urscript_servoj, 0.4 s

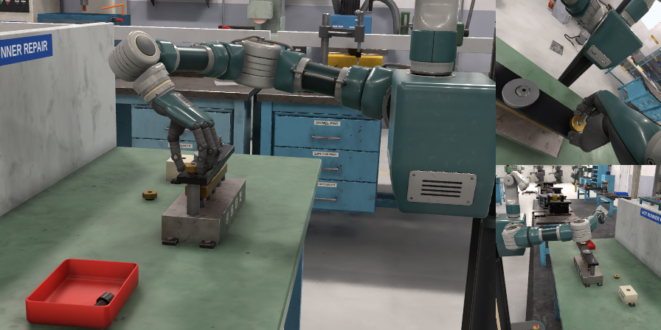R joints 99 18 -90 77 134 -110 -111, 462 4 142, -1 3 -100, -100 5 1, 30, tips 15 25 124, 21 69 126, 4 69 126, -12 69 121, -28 72 110. Torso joints 574. Base. Camera 172 1201 450, 15 -96 -24, -99 -16 2
servoj([1.7350, 0.3190, -1.5706, 1.3431, 2.3313, -1.9133, -1.9375])
rq_move(177)
set_thumb([0.015, 0.025, 0.124])
set_index([0.021, 0.069, 0.126])
set_middle([0.004, 0.069, 0.126])
set_ring([-0.012, 0.069, 0.121])
set_little([-0.028, 0.072, 0.110])
set_torso([0.574])
set_base([0.000, 0.000, 0.0000])

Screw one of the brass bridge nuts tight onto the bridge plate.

servoj([1.8075, 0.2509, -1.6778, 1.3194, 2.3265, -1.9882, -2.1898])
rq_move(230)
set_thumb([0.015, 0.038, 0.122])
set_index([0.021, 0.061, 0.124])
set_middle([0.004, 0.065, 0.124])
set_ring([-0.012, 0.061, 0.121])
set_little([-0.027, 0.063, 0.109])
set_base([0.000, 0.000, -0.0001])
